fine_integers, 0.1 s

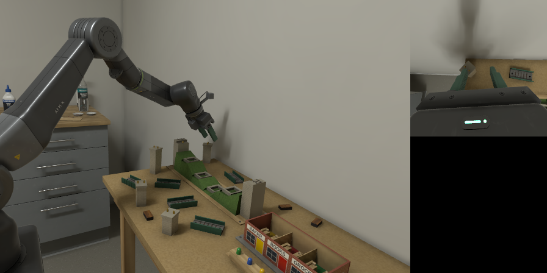R 796 239 128, 60 5 -80, 10 -100 1, 52. Base. Camera 159 -662 419, 55 80 -26, 83 -55 6
79574,23933,12849,-29518,-1467,-9890,5243,0,0,0

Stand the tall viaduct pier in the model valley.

79450,25036,13241,-30052,1013,-9916,5243,-5,8,1
